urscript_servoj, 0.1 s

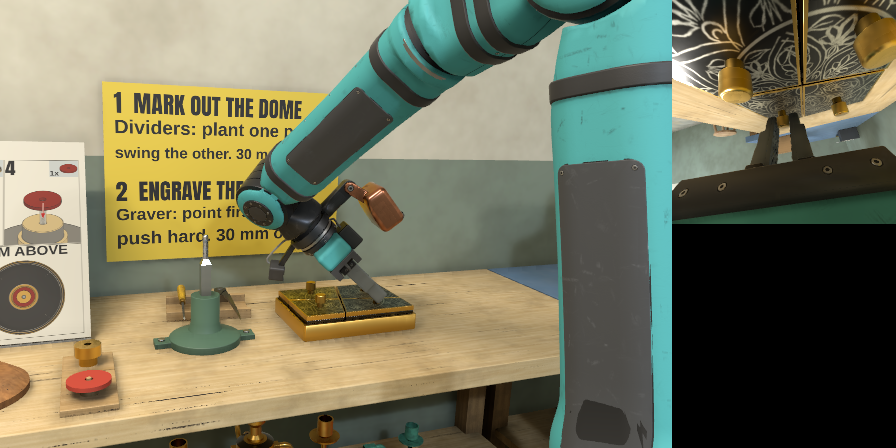R joints -8 4 119 -42 83 130, 582 -76 58, -20 -71 -68, 96 -29 1, 15. Camera -186 429 338, 86 -48 -19, -48 -88 5
servoj([-0.1432, 0.0647, 2.0765, -0.7394, 1.4568, 2.2741])
rq_move(221)

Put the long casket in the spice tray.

servoj([-0.1435, 0.0649, 2.0773, -0.7396, 1.4568, 2.2743])
rq_move(153)
